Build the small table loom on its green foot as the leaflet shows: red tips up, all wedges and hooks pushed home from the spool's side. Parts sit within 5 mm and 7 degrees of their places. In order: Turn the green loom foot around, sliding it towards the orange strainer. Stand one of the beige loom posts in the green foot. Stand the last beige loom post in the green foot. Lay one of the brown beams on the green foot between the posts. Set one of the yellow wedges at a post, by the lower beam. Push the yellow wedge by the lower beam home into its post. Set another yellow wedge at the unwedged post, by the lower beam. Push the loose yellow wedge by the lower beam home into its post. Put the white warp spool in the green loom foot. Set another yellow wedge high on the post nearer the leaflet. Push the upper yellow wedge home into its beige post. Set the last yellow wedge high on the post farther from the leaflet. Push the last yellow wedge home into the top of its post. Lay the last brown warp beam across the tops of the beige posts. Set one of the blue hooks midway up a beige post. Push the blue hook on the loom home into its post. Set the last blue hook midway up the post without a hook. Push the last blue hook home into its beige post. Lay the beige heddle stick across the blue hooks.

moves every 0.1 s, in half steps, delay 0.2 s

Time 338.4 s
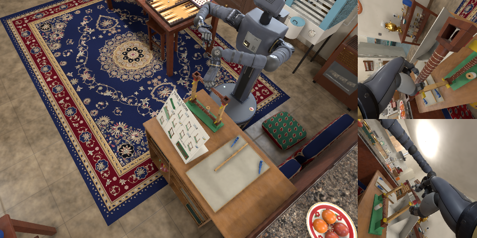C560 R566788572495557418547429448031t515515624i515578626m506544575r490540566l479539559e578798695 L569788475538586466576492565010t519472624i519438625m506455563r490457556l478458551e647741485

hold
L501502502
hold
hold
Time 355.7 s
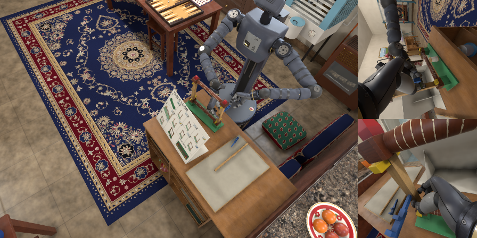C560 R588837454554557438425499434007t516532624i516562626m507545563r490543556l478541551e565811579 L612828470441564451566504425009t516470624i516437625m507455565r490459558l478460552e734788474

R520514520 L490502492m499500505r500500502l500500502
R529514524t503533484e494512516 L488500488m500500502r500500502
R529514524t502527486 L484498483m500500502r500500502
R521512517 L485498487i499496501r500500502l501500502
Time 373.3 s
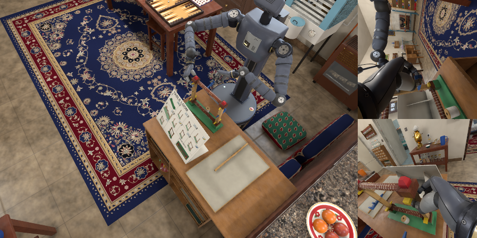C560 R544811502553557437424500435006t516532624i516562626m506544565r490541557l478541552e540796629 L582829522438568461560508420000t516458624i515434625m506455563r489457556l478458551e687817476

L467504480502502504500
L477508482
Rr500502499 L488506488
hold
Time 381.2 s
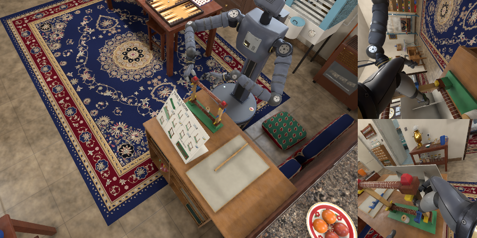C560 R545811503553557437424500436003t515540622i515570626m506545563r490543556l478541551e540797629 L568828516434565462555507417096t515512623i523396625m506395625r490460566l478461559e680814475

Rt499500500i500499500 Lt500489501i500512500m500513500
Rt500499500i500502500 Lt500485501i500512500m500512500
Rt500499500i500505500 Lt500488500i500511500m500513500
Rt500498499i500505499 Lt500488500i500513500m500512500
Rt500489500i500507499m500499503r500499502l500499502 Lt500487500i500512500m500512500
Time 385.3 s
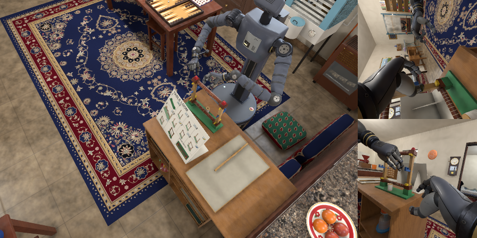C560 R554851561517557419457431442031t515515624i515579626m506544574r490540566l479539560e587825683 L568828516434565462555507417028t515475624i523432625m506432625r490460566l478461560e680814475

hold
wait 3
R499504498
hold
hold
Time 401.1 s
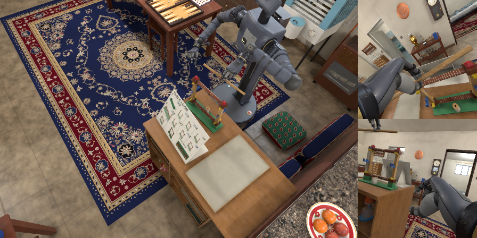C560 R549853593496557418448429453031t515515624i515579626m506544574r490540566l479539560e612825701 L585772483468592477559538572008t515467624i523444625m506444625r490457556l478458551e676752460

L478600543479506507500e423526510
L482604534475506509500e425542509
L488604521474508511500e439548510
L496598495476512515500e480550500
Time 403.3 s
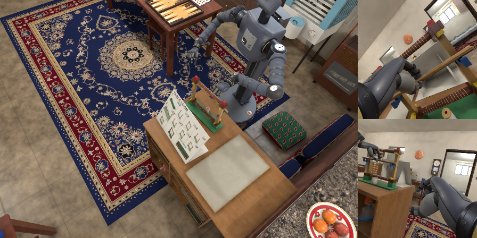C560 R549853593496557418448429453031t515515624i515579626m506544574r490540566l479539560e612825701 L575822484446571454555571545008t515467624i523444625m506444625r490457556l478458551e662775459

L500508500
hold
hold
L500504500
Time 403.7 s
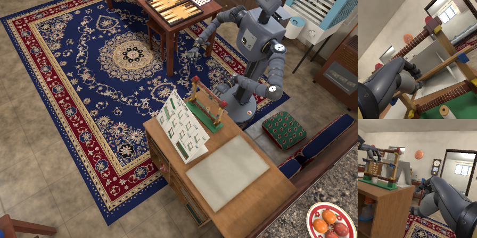C560 R549853593496557418448429453031t515515624i515579626m506544574r490540566l479539560e612825701 L575824484446571454555571545008t515467624i523444625m506444625r490457556l478458551e661776460

hold
Lt501479493i499509497m500509496
Lt500484495i499507498m500507497
Lt500495499i500503499m500503499
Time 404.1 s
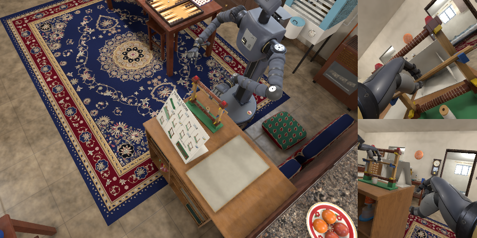C560 R549853593496557418448429453031t515515624i515579626m506544574r490540566l479539560e612825701 L575824484446571454555571545008t515467624i523444625m506444625r490457556l478458551e661776460

Lt500501500i499500500m499500500
Lt500502500i499498500m499498500
Lt500503500i499497500m499497500
Lt500504499i500496499m500496499
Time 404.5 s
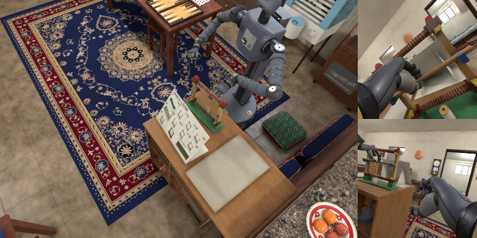C560 R549853593496557418448429453031t515515624i515579626m506544574r490540566l479539560e612825701 L575824484446571454555571545010t515468625i524443626m506443626r490457556l478458551e661776460

Lt500507500i501491500m500490500r500502504l501502503
Lt500504500i501492500m501491500r500501504l500501503
Lm500494500r500502507l501502505
Ll500501503
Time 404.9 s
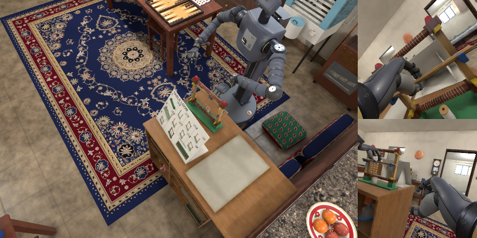C560 R549853593496557418448429453031t515515624i515579626m506544574r490540566l479539560e612825701 L575825484446571454555571545020t515473624i523438625m506438625r490457556l478458552e661776460

Lt500499500r500500504l500500502
Lr500500502l500500502
Lr500500502
hold
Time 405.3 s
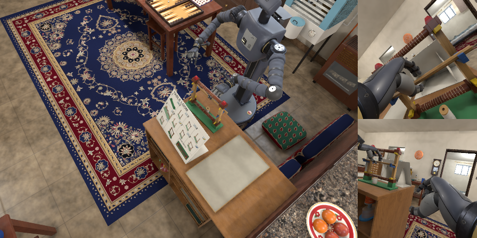C560 R549853593496557418448429453031t515515624i515579626m506544574r490540566l479539560e612825701 L575825484446571454555571545027t515475624i524432625m506432625r490459563l478460556e661776460

Lr500500502l500500501
Ll501500501
L506496504
L511488510l501500501
L518478516l500501501
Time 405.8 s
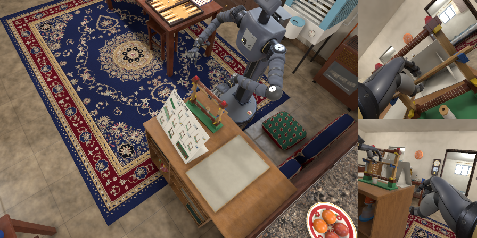C560 R549853593496557418448429453031t515515624i515579626m506544574r490540566l479539560e612825701 L575824484446571454555571545027t515474624i524432625m506432625r490459566l479460559e661776460

L524474520e509482496
L529496524
L529526526e498526501
L540552517497500503500e522558499
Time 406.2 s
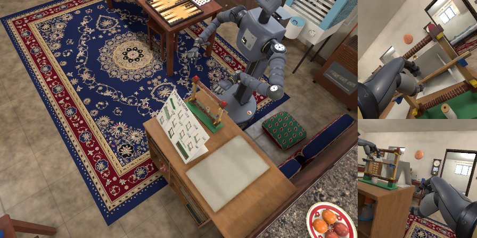C560 R549853593496557418448429453031t515515624i515579626m506544574r490540566l479539560e612825701 L580819488446571454555571545027t515474624i524432625m506432625r490459566l479461560e662774459

L553564500496502506500e558570498
L569552473494504507500e602542493
L581532450494508507500
L591520453495512504500e655474503
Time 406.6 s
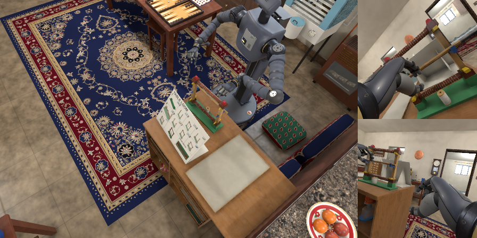C560 R549853593496557418447429453031t515515624i515579626m506544574r490540566l479539560e612825701 L589830490444569454554573543027t515474624i524432625m506432625r490459566l478461560e667786459

L595518464499514503500e658466519
L598518478500516500500e648456532
L598518489499518498500e631446542
L599518497499518498500e614442548
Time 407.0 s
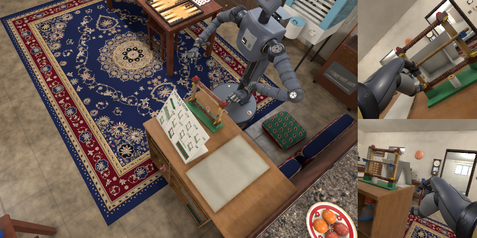C560 R549853593496557418448429453031t515515624i515579626m506544574r490540566l479539560e612825701 L610834480438565457555576536027t515474624i524432625m506432625r490459566l478461560e699783460

L600520503501520497500e594432552
L594518510502526495500e578424551
L579512515504530494500e562426549
L528496518504530494500
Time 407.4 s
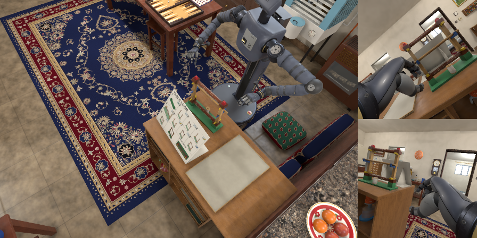C560 R549853593496557418448429453031t515515624i515579626m506544574r490540566l479539560e612825701 L632838481434567467561574527027t515474624i524432625m506432625r490459566l478461560e723771470

L474480516504528494500
L443474510503522497500
L436474505
L445480505500504500500
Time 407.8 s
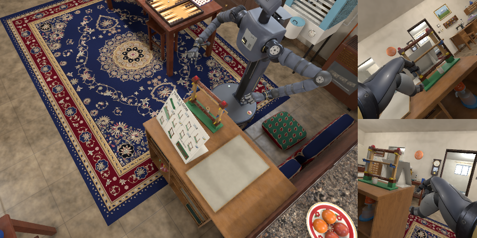C560 R549853593496557418448429453031t515515624i515579626m506544574r490540566l479539560e612825701 L634836485431571483569571515027t515474624i524432625m506432625r490459566l479461560e732760477

L460486503
L478494501
hold
hold
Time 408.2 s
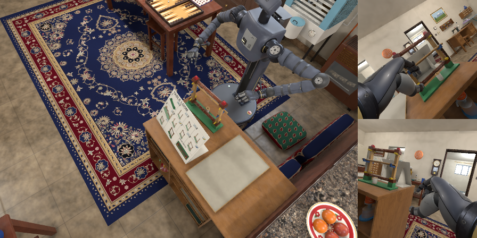C560 R549853593496557418448429453031t515515624i515579626m506544574r490540566l479539560e612825701 L624832485431571486570570512027t515474624i524432625m506432625r490459566l479461560e730763475

hold
L500502500
hold
hold
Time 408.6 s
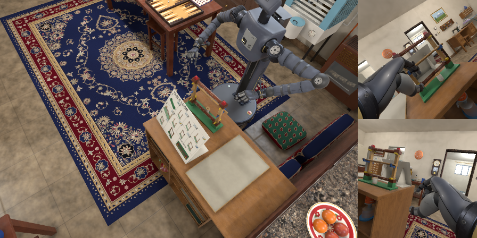C560 R549853593496557418448429453031t515515624i515579626m506544574r490540566l479539560e612825701 L624832486431571486570570513027t515474624i524432625m506432625r490459566l478461560e730763475

hold
hold
hold
hold
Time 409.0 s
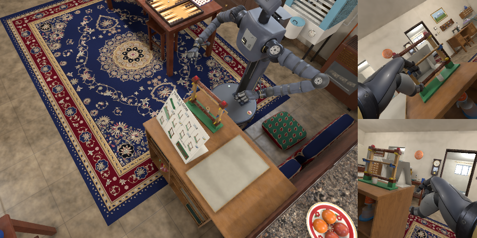C560 R549853593496557418448429453031t515515624i515579626m506544574r490540566l479539560e612825701 L623831486431571486570570513027t515474624i524432625m506432625r490459566l479461560e730763475

done
